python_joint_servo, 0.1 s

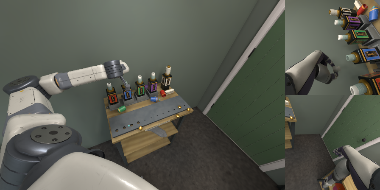R joints -2 142 -33 122 -31 7 162, 427 -456 270, 0 0 -100, 100 0 0, 96, tips 15 -12 123, 21 106 124, 4 106 125, -13 107 122, -28 104 102. L joints 47 79 -46 125 27 -81 20, 518 472 282, 16 72 -67, -99 15 -7, 11, tips 15 -28 125, 16 -63 126, 7 -45 62, -10 -42 56, -22 -41 51. Torso joints 727. Base. Head 32 44. Camera 120 44 642, 61 38 -69, 53 -85 0
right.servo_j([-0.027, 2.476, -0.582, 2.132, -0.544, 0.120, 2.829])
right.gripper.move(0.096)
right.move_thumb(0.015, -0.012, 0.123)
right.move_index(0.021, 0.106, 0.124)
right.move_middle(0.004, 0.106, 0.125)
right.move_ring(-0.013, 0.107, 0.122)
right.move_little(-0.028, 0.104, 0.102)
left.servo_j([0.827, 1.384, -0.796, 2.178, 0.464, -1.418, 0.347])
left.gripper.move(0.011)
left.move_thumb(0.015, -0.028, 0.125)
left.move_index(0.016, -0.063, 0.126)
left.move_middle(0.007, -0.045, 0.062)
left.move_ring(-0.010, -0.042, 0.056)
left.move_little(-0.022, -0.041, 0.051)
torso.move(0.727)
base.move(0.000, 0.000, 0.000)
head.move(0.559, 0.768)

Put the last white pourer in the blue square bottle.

right.servo_j([-0.022, 2.476, -0.585, 2.134, -0.544, 0.121, 2.828])
left.servo_j([0.841, 1.250, -0.925, 2.148, 0.202, -1.495, 0.379])
left.gripper.move(0.000)
left.move_thumb(0.016, -0.040, 0.122)
left.move_index(0.017, -0.053, 0.123)
left.move_ring(-0.010, -0.042, 0.057)
left.move_little(-0.021, -0.041, 0.052)
base.move(0.000, 0.000, -0.001)
